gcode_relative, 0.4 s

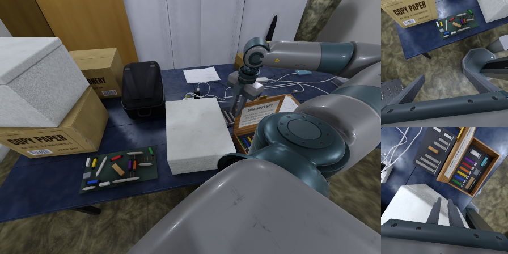R 282 -513 993, 0 -1 -100, -99 14 0, 21. L 373 414 1113, 21 -21 -95, -71 -70 0, 128. Base. Head -45 52. Camera 105 -53 1449, 44 -44 -78, -70 -71 0

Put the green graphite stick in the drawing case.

T1 G91 G1 X77.3 Y75.4 Z29.3 A0.1 B-0.1 C15.7 S21.4
